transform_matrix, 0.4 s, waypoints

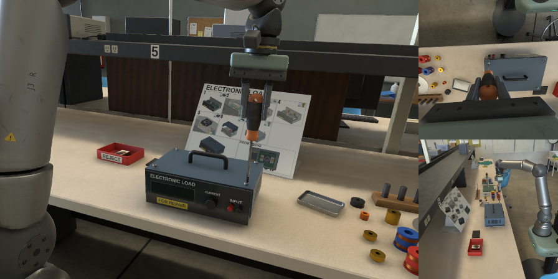R 387 -284 270, 0 0 -100, -3 100 0, 31. Base. Camera -194 -362 388, 91 28 -30, 31 -95 6
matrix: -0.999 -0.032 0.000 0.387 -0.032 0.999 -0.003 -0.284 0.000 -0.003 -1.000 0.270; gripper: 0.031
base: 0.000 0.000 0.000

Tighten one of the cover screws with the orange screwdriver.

matrix: -0.633 -0.774 0.004 0.386 -0.774 0.633 -0.005 -0.283 0.001 -0.006 -1.000 0.272; gripper: 0.022
